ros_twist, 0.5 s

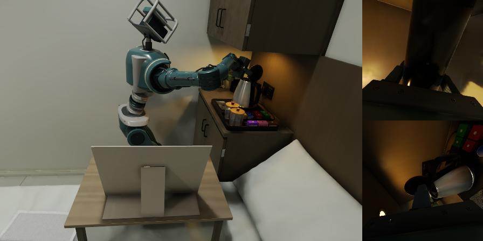R 562 -256 1187, 88 24 -41, -39 -12 -91, 0. L 802 160 1043, 100 -9 -1, 9 100 1, 77. Base. Camera -287 -1289 1494, 35 82 -45, 93 -36 7

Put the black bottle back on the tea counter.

right_twist: {linear: {x: 0.000, y: 0.000, z: 0.000}, angular: {x: 0.00, y: 0.00, z: 0.00}}
right_gripper: {position: 0.001}
left_twist: {linear: {x: 0.001, y: 0.002, z: -0.014}, angular: {x: 0.00, y: 0.00, z: 0.00}}
left_gripper: {position: 0.068}
cmd_vel: {linear: {x: 0.000, y: 0.000}, angular: {z: 0.000}}
